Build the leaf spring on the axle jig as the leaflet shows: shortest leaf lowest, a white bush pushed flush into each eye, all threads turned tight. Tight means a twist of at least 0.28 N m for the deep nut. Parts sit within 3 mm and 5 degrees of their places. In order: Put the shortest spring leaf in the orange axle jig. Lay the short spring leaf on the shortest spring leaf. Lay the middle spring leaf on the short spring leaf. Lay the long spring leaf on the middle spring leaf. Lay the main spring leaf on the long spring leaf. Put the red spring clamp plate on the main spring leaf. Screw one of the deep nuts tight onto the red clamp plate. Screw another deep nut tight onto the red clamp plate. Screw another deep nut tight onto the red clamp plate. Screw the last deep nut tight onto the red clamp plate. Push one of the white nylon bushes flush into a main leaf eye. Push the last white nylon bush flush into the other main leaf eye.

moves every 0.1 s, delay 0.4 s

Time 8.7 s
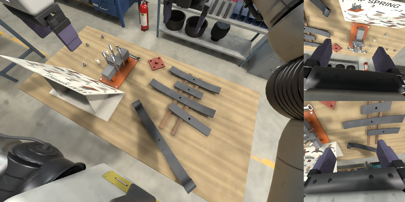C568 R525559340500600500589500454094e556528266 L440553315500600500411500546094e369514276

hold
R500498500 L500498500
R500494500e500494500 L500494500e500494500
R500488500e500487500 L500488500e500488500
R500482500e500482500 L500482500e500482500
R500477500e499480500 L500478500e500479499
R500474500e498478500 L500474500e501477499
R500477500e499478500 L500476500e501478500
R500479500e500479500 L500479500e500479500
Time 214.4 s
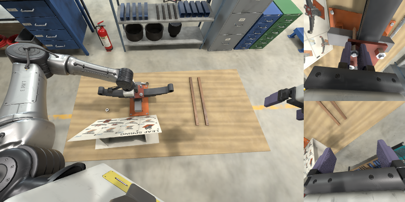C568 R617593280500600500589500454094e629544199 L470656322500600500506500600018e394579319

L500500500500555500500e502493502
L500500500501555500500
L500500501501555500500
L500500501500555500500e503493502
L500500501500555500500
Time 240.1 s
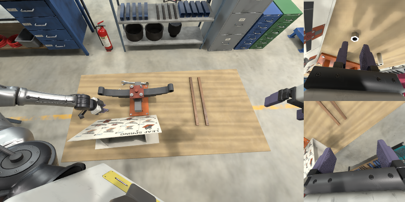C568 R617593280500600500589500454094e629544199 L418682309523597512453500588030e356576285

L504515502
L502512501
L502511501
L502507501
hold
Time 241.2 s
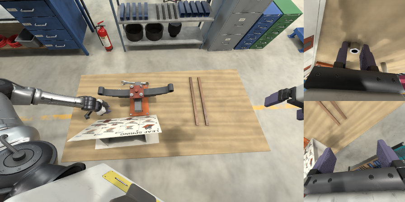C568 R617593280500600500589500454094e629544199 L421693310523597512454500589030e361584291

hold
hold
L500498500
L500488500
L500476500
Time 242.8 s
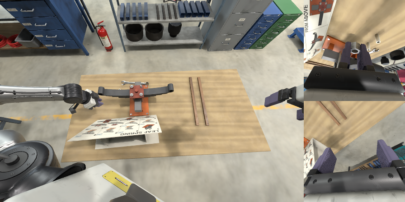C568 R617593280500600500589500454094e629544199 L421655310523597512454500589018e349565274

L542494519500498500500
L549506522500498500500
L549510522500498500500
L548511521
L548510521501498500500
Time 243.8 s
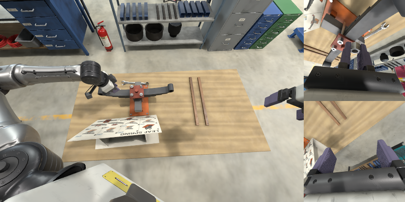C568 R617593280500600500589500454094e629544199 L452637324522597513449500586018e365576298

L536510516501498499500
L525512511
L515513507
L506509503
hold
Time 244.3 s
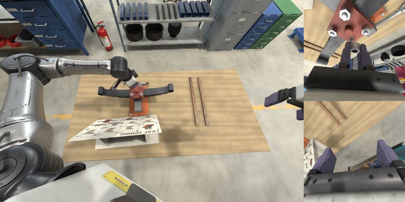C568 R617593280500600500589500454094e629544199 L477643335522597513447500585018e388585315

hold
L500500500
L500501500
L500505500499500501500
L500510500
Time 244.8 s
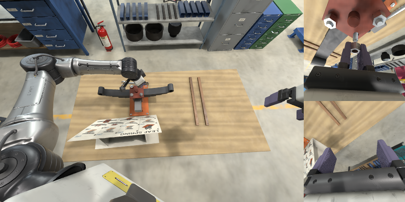C568 R617593280500600500589500454094e629544199 L485647339522596514446500584018e395589318

L500512499
L499511499
L499509500
L500508500
hold
hold
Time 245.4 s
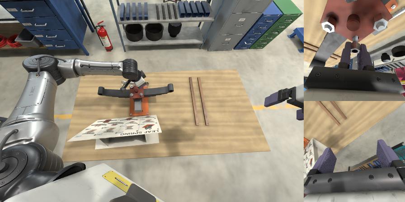C568 R617593280500600500589500454094e629544199 L485651339521597513446500584018e396590318

L499502500500500500510
L499502500500500500508
hold
hold
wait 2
L500499500500500501500
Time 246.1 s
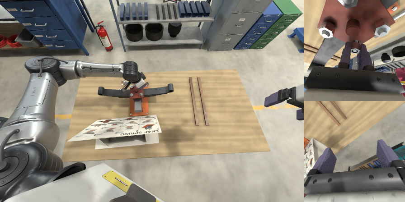C568 R617593280500600500589500454094e629544199 L485654339521597514446500584018e396591318

L500500499497500504500
L499500499495500508500
L499500499494500509500
L498500499494500510500
L498501498494500510500
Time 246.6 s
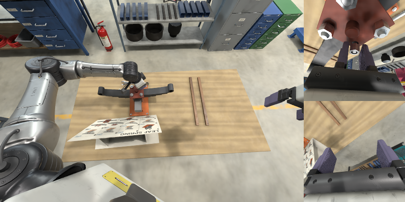C568 R617593280500600500589500454094e629544199 L485654339521597514446500584026e397592318

L499501499494497509500
L499501499496481505500
L499500499498463502500e503501501
L499500499500454501500
L500500501500453500500
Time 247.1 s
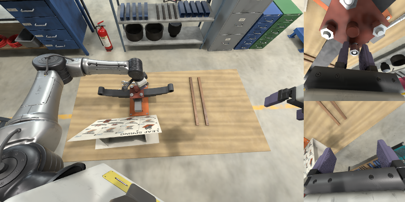C568 R617593280500600500589500454094e629544199 L484654338503600502445500584026e405591322

L500500500500453500500
L500500500500452500500
L500500500500452500500e500505498
L500500500500453500500
L500500500500453500500
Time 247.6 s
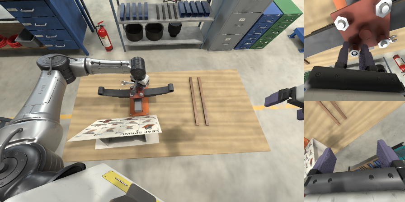C568 R617593280500600500589500454094e629544199 L484654338500600500404500529026e405593321

L500501500500453500500e499505498
L500500500500452500500
L500500500500456500500
L500500500500472500500
hold
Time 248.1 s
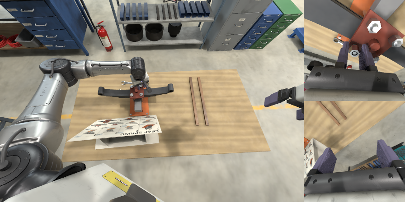C568 R617593280500600500589500454094e629544199 L484654338500600500412500453026e405596320

L500500500501498500500
hold
L500500500
L500500500500501500474
hold
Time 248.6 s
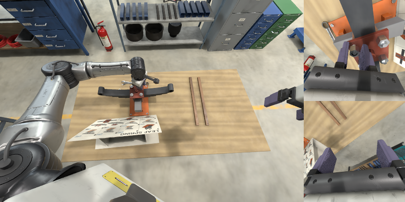C568 R617593280500600500589500454094e629544199 L484654338500600499454499411026e405598319

hold
hold
hold
hold
L500500500500503500500
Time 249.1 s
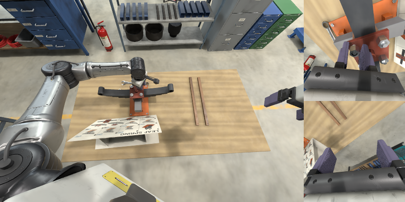C568 R617593280500600500589500454094e629544199 L484655338500600500454500411026e405598319

L500500500500521500500
L500500500500541500500e501492503
L500500500500552500500
L500500500500554500500
L501500500500554500500
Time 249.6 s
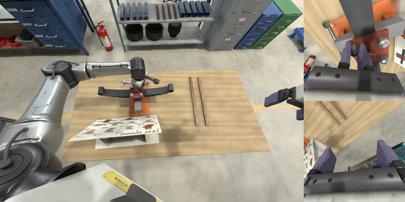C568 R617593280500600500589500454094e629544199 L484655338500600500449500414018e405598319

L501500500500553500500
L501500501500553500500e502491504
L501500501500554500500
L501500501500554500500
L501500500500553500500
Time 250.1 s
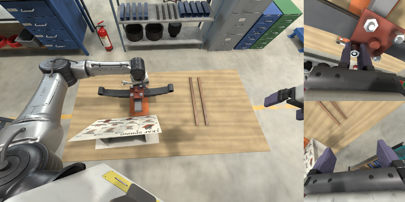C568 R617593280500600500589500454094e629544199 L484655338500600500402500480018e405595320

L501500500500553500500
L501500500500554500500e502491503
L501500500500554500500
L501500500500554500500
L501500500500553500500
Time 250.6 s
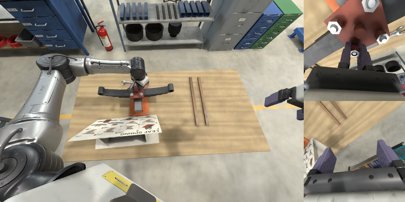C568 R617593280500600500589500454094e629544199 L484654338500600500436500577018e405591322

L501500500500553500500
L501500500500554500500e501493502
L501500500500554500500
L501500500500553500500
L501500500500553500500
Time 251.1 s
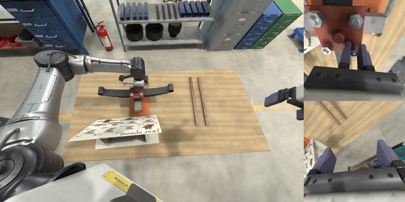C568 R617593280500600500589500454094e629544199 L483655338500600500519500598018e406588323

L501500500500554500500e502493502
L501500500500554500500
L501500500500553500500
L501500500500553500500
L501500500500554500500e501492502
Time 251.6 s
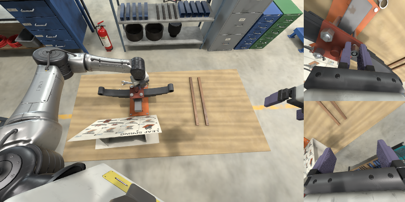C568 R617593280500600500589500454094e629544199 L484655338500600500592500539018e407586323

L501500500500554500500
L501500500500553500500
L501500500500550500500
L501500500500532500500
hold
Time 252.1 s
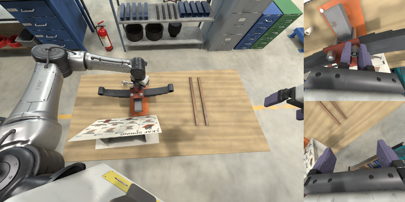C568 R617593280500600500589500454094e629544199 L484655338500600500583500445018e407583324

L500500500500502500500
hold
hold
L501500500500499500510
L501500500500499500508
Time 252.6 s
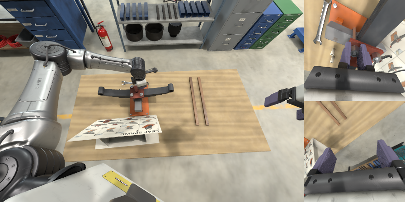C568 R617593280500600500589500454094e629544199 L484655338500600500530500405018e408581325

hold
hold
hold
hold
L499500500500497500500
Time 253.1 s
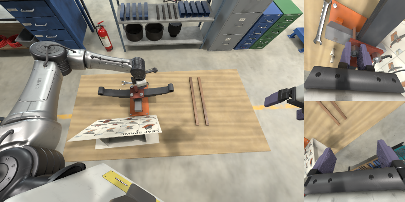C568 R617593280500600500589500454094e629544199 L484655338500600500530500405018e408581325

L499500500500478500500
L500500500500457500500e498503499
L500500500500447500500
L500499501500445500500
L500500500500445500500e499503499
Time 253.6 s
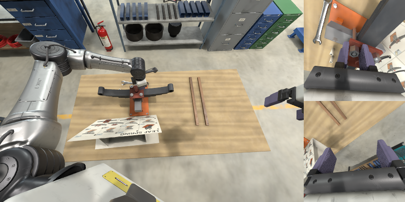C568 R617593280500600500589500454094e629544199 L484655338500600500542500409026e408582325

L500501500500445500500
L500500500500446500500
L500500500500445500500
L500500500500445500500e499504499
L500500500500445500500
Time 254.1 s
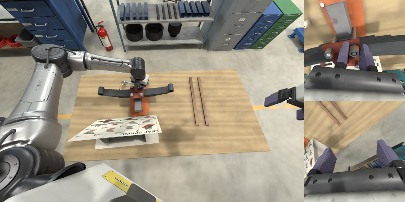C568 R617593280500600500589500454094e629544199 L484655338500600500597500476026e407584324

L500500500500445500500
L500500500500445500500
L500500500500445500500e499504499
L500500500500445500500
L500500500500445500500
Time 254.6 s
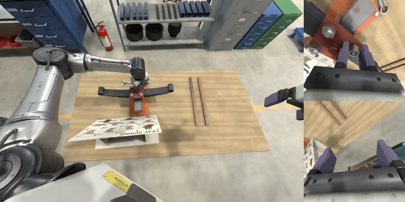C568 R617593280500600500589500454094e629544199 L484655338500600500572500569026e406586323

L500500500500445500500
L500500500500445500500e500504499
L500500500500446500500
L500500500500446500500
L500500500500445500500
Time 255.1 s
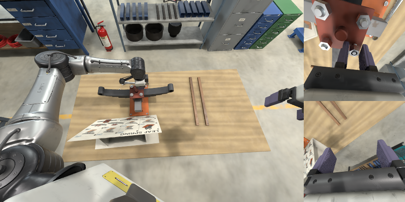C568 R617593280500600500589500454094e629544199 L484655338500600500480500598026e406589322

L500501500500445500500e499505498
L500500500500445500500
L500500500500445500500
L500500499500445500500
L500500500500445500500e499505498
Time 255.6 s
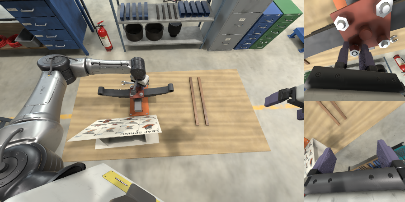C568 R617593280500600500589500454094e629544199 L484654338500600500407500536026e405592321

L500500500500449499500
L500500500500467499500
hold
hold
hold
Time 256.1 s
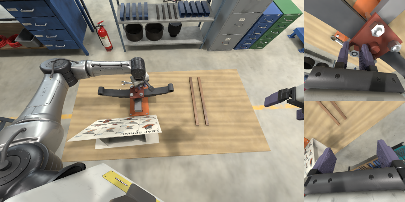C568 R617593280500600500589500454094e629544199 L484655338500600500425500434026e405596320

L500499501500500500474
hold
L500500500
hold
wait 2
L501500500500504500500
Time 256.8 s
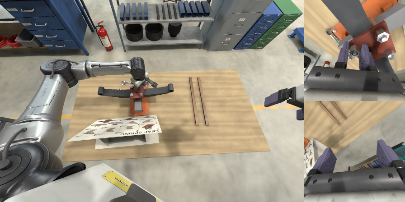C568 R617593280500600500589500454094e629544199 L484655338500600500433500426026e405597320

L501500500500523500500
L501500500500543500500
L501500500500553500500e501492503
L500500500500555500500
L501500500500555500500
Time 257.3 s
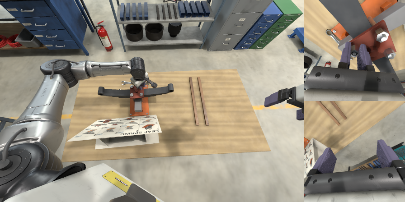C568 R617593280500600500589500454094e629544199 L484655338500600500429500430018e405597320

L501500500500555500500
L501500500500555500500e501492503
L501500500500555500500
L501500500500555500500
L501500500500555500500
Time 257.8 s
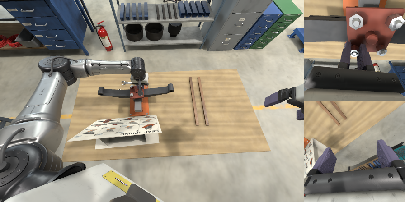C568 R617593280500600500589500454094e629544199 L484655338500600500402500519018e405594321

L501500500500555500500e502491503
L501500500500555499500
L501500500500555499500
L501500500500555500500
L501500500500555500500
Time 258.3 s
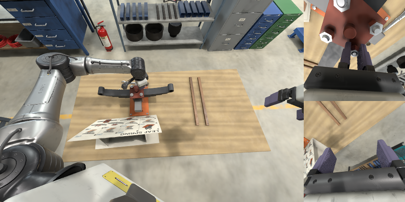C568 R617593280500600500589500454094e629544199 L484655338500600500464500593018e406591322

L501500500500555499500e501492502
L501500500500555500500
L501500500500555500500
L501500500500555499500
L501500500500555500500
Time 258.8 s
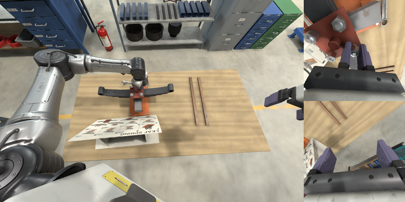C568 R617593280500600500589500454094e629544199 L484655338500600500559500580018e406588323

L501500500500555500500e502493502
L501500500500555500500
L501500500500555500500
L501500500500555500500
L501500500500555500500
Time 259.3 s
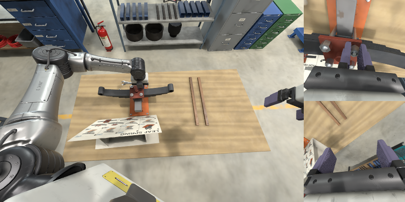C568 R617593280500600500589500454094e629544199 L484655338500600500600500492018e407585324

L501500500500552500500e502493502
L501500500500533500500
hold
L501500500500502500500
hold
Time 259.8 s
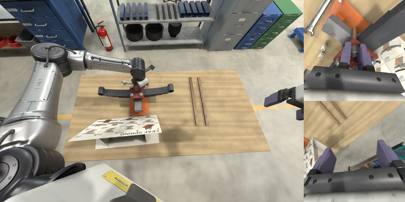C568 R617593280500600500589500454094e629544199 L484655338500600500547500412018e408582324

hold
L501500500500499500510
L501500500500499500508
hold
hold
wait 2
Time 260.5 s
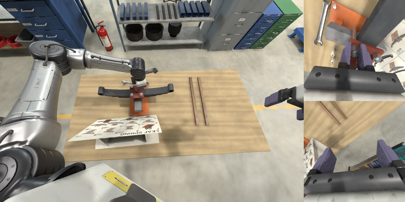C568 R617593280500600500589500454094e629544199 L484655338500600500528500404018e408581325

L499500500500496500500
L499500500500477500500
L500500500500457500500
L500500500500447500500
L500500500500446500500e499503499
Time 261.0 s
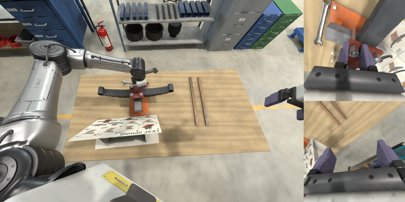C568 R617593280500600500589500454094e629544199 L484655338500600500529500404026e408581325

L500500500500445500500
L500500500500445500500
L500501500500445500500
L500500500500445500500e499504499
L500500500500445500500
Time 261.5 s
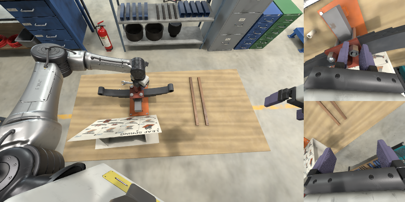C568 R617593280500600500589500454094e629544199 L484655338500600500594500465026e407583324

L500499500500445500500
L500500500500445500500
L500501500500446500500e499504499
L500500500500445500500
L500500500500445500500
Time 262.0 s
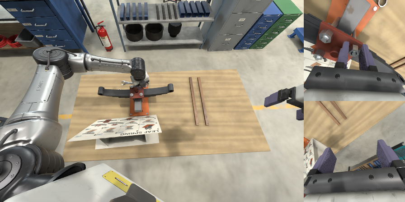C568 R617593280500600500589500454094e629544199 L484655338500600500580500561026e406586323

L500500500500445500500
L500500500500445500500e498505498
L500500500500445500500
L500500500500445500500
L500501500500445500500e499505498
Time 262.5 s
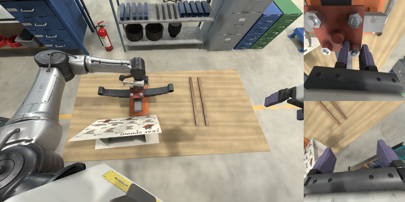C568 R617593280500600500589500454094e629544199 L484655338500600500492500600026e406589322

L500500500500445500500
L500499501500446500500
L500500500500445500500
L500501499500445500500e499506498
L500500500500445500500
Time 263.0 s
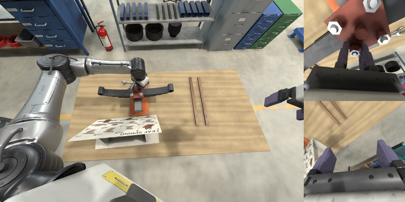C568 R617593280500600500589500454094e629544199 L484655338500600500416500555026e405592322

L500500501500445500500
L500500500500449500500e499505498
L500500499500468500500
L500500500500488500500
hold
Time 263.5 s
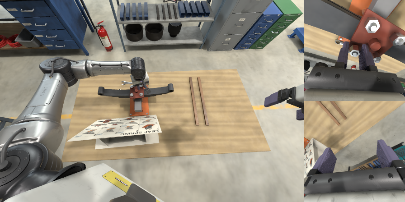C568 R617593280500600500589500454094e629544199 L484655338500600500409500458026e405595320

hold
L500500500500500500474
hold
hold
hold
hold
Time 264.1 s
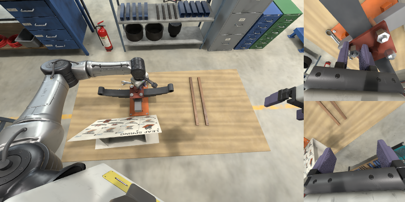C568 R617593280500600500589500454094e629544199 L484655338500600500432500427026e405597320

hold
L501500500500504500500
L501500500500522500500
L501500500500542500500
L501500500500553499500
L501500500500555499500e500491503
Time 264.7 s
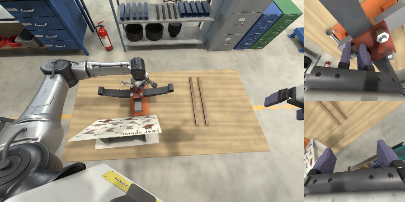C568 R617593280500600500589500454094e629544199 L484655338500600500431499427018e405597320

L501500500500555500500
L501500500500555500500
L501500500500554499500
L501500500500554500500e501491503
L501500500500554500500
